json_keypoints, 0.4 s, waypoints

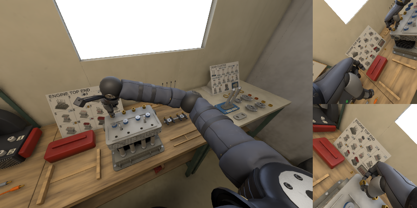R 565 28 252, 0 0 -100, 96 27 0, 3, tips 11 34 124, 16 59 125, 7 45 63, -10 43 56, -22 42 51. L 470 372 351, -1 0 -100, -91 42 1, 43, tips 15 -7 125, 15 -87 126, 6 -43 74, -10 -40 66, -22 -39 60. Base. Head -23 39. Camera 129 -33 622, 72 -31 -63, -39 -92 0
{"right": {"points": [566.0, 27.4, 371.8, 554.6, 24.9, 251.9, 576.3, 31.1, 251.8], "thumb": [11.0, 34.4, 123.6], "index": [16.3, 58.7, 124.6], "middle": [6.6, 45.2, 62.9], "ring": [-9.8, 43.2, 55.8], "little": [-21.7, 41.7, 51.0]}, "left": {"points": [470.8, 371.6, 470.6, 441.4, 384.7, 350.8, 498.3, 358.4, 350.4], "thumb": [15.0, -7.3, 124.5], "index": [15.2, -86.6, 125.7], "middle": [6.0, -43.3, 74.3], "ring": [-9.7, -40.1, 65.7], "little": [-21.5, -38.7, 59.5]}, "base": [0.0, 0.0, 0.000], "head": [-0.404, 0.678]}

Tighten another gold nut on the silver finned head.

{"right": {"points": [566.5, 26.2, 372.6, 556.2, 24.6, 252.7, 575.7, 28.9, 252.6], "thumb": [24.9, 76.4, 99.6], "index": [24.3, 20.7, 101.6], "ring": [-10.0, 43.4, 55.6], "little": [-21.0, 40.8, 51.7]}, "left": {"points": [470.8, 371.3, 470.6, 441.5, 384.4, 350.9, 498.2, 358.2, 350.4], "thumb": [15.3, -7.1, 124.7], "index": [15.2, -86.8, 125.7], "middle": [6.0, -43.3, 73.6], "ring": [-9.8, -39.5, 64.9], "little": [-21.3, -38.6, 59.5]}, "base": [0.1, 0.0, 0.000], "head": [-0.401, 0.679]}
